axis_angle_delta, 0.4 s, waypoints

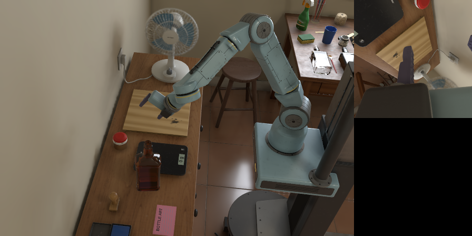R 593 134 1079, 51 -20 -84, 84 -11 53, 72. Camera 461 1196 2061, 4 -73 -68, -99 -10 5

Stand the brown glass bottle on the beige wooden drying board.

position: -0.9 7.3 -1.1; rotation: 0.73 0.04 -0.68 27.1
